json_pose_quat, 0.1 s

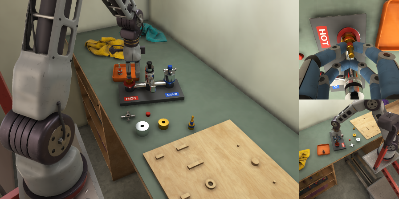R 676 342 102, 2 5 -100, 35 93 6, 6, tips 18 -9 146, 18 13 146, -18 5 145, -18 -5 145. Base. Camera 348 -484 690, 34 69 -64, 90 -44 -1
{"arm": {"position": [0.676, 0.342, 0.102], "rotation": [0.005, 0.180, 0.983, 0.028], "gripper": 0.006, "thumb": [0.018, -0.009, 0.146], "index": [0.018, 0.013, 0.146], "middle": [-0.018, 0.005, 0.145], "ring": [-0.018, -0.005, 0.145]}, "base": [0.000, 0.000, 0.000]}

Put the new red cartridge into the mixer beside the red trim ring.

{"arm": {"position": [0.675, 0.342, 0.095], "rotation": [0.005, 0.180, 0.983, 0.027], "gripper": 0.000, "thumb": [0.018, 0.011, 0.135], "index": [0.018, -0.017, 0.129], "middle": [-0.018, -0.022, 0.128], "ring": [-0.018, 0.022, 0.128]}}
